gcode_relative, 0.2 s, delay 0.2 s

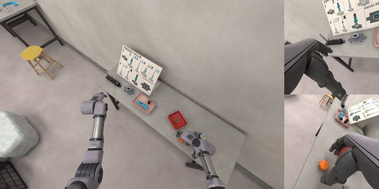R 323 -309 50, 1 0 -100, 78 63 0, 68, tips 15 5 124, 24 88 125, 5 88 125, -11 40 66, -27 38 59. L 571 262 217, 0 0 -100, -100 0 0, 96, tips 15 12 123, 26 -105 124, 5 -106 125, -16 -106 122, -40 -102 103. Base. Camera 223 -2 1034, 45 -2 -89, -4 -100 0

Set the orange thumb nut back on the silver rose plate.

T1 G91 G1 X0.0 Y0.0 Z0.0 A0.0 B0.0 C0.0 S68.6
